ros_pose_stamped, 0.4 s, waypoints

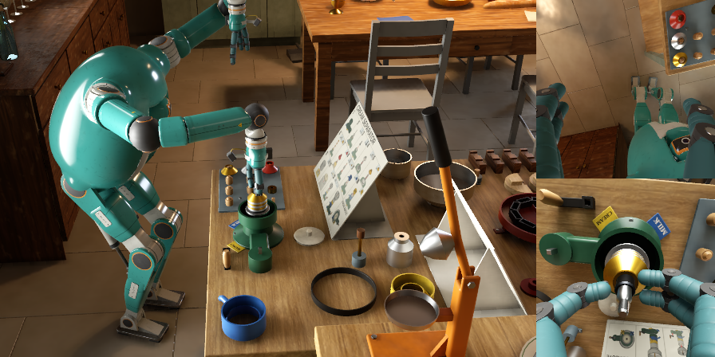R 578 -323 902, -1 -5 -100, -42 91 -4, 27, tips 0 -24 130, 12 20 131, -12 22 131. L 375 229 1114, 0 0 -100, 0 -100 0, 126, tips 0 75 145, 12 -74 147, -12 -74 147. Base. Camera 997 -1829 1871, -21 83 -51, 97 24 -2
right_pose: {position: {x: 0.5778, y: -0.3228, z: 0.9020}, orientation: {x: 0.214, y: -0.977, z: 0.022, w: 0.010}}
right_gripper: {position: 0.0273}
right_thumb: {thumb_x: 0.0000, thumb_y: -0.0236, thumb_z: 0.1297}
right_index: {index_x: 0.0115, index_y: 0.0201, index_z: 0.1311}
right_middle: {middle_x: -0.0115, middle_y: 0.0215, middle_z: 0.1309}
left_pose: {position: {x: 0.3751, y: 0.2291, z: 1.1142}, orientation: {x: 1.000, y: 0.000, z: 0.001, w: 0.001}}
left_gripper: {position: 0.1261}
left_thumb: {thumb_x: 0.0000, thumb_y: 0.0751, thumb_z: 0.1454}
left_index: {index_x: 0.0115, index_y: -0.0740, index_z: 0.1465}
left_middle: {middle_x: -0.0115, middle_y: -0.0741, middle_z: 0.1465}
base: {forward: 0.0000, left: 0.0000, turn_left: 0.000}

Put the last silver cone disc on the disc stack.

right_pose: {position: {x: 0.5751, y: -0.3084, z: 0.9676}, orientation: {x: 0.240, y: -0.970, z: 0.022, w: 0.009}}
right_gripper: {position: 0.0365}
right_thumb: {thumb_x: 0.0000, thumb_y: -0.0276, thumb_z: 0.1297}
right_index: {index_x: 0.0115, index_y: 0.0259, index_z: 0.1310}
right_middle: {middle_x: -0.0115, middle_y: 0.0265, middle_z: 0.1308}
left_pose: {position: {x: 0.3750, y: 0.2294, z: 1.1143}, orientation: {x: 1.000, y: 0.000, z: 0.001, w: 0.001}}
base: {forward: 0.0000, left: 0.0001, turn_left: 0.000}
